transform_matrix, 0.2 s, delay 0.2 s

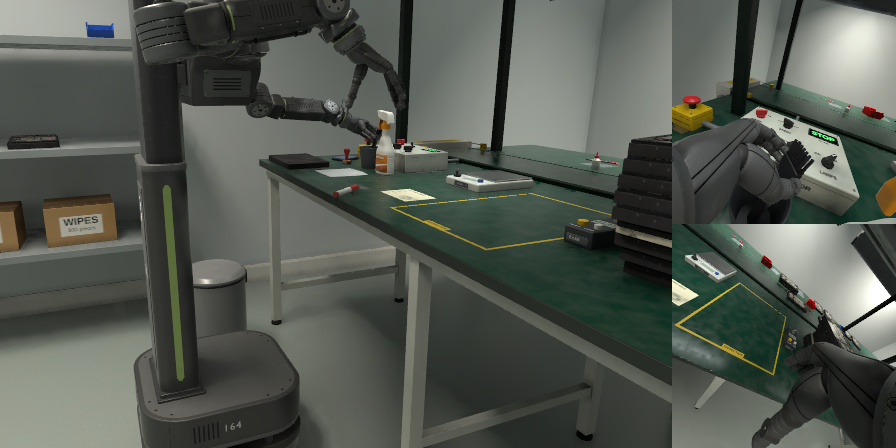R 255 -482 1038, 0 0 -100, 97 -26 0, 81, tips 13 -10 103, 18 89 104, 3 90 105, -11 90 102, -24 88 86. L 716 362 876, 47 -68 -56, -82 -57 0, 30, tips 12 -18 104, 17 -62 105, 3 -61 105, -11 -56 102, -23 -58 92. Camera -255 -1441 1088, 39 88 -27, 91 -41 1
right matrix: 0.256 0.967 0.001 0.255 0.967 -0.256 0.005 -0.482 0.005 0.000 -1.000 1.038; gripper: 0.081; thumb: 0.013 -0.010 0.103; index: 0.018 0.089 0.104; middle: 0.003 0.090 0.105; ring: -0.011 0.090 0.102; little: -0.024 0.088 0.086
left matrix: 0.323 -0.821 0.471 0.716 -0.461 -0.571 -0.680 0.362 0.827 0.003 -0.563 0.876; gripper: 0.030; thumb: 0.012 -0.018 0.104; index: 0.017 -0.062 0.105; middle: 0.003 -0.061 0.105; ring: -0.011 -0.056 0.102; little: -0.023 -0.058 0.092

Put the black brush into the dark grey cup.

right matrix: 0.256 0.967 0.002 0.255 0.967 -0.256 0.005 -0.482 0.005 0.001 -1.000 1.038
left matrix: 0.326 -0.819 0.472 0.716 -0.461 -0.573 -0.677 0.361 0.825 0.003 -0.565 0.862; gripper: 0.035; thumb: 0.012 -0.015 0.105; index: 0.017 -0.065 0.105; middle: 0.003 -0.064 0.106; ring: -0.011 -0.059 0.102; little: -0.023 -0.061 0.092
